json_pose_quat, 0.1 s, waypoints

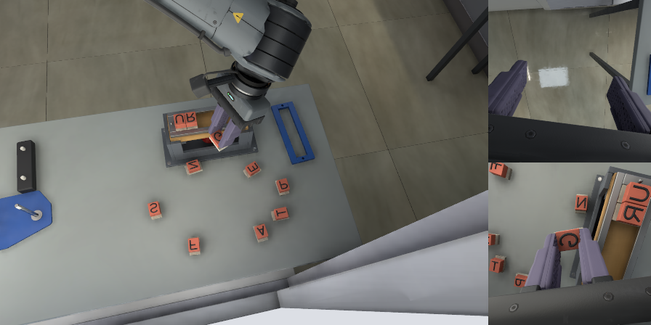R 288 -383 960, 7 -40 -92, -99 -16 -1, 25. L 506 91 1130, 11 -13 -99, -49 -87 6, 94. Base. Camera 564 -507 1536, -33 22 -92, 45 89 5
{"right": {"position": [0.288, -0.383, 0.960], "rotation": [0.131, 0.744, -0.636, 0.158], "gripper": 0.025}, "left": {"position": [0.506, 0.091, 1.130], "rotation": [0.049, 0.964, -0.251, 0.070], "gripper": 0.094}, "base": [0.000, 0.000, 0.000]}

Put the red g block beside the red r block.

{"right": {"position": [0.264, -0.384, 0.972], "rotation": [0.144, 0.688, -0.696, 0.146], "gripper": 0.000}, "left": {"position": [0.506, 0.092, 1.130]}}
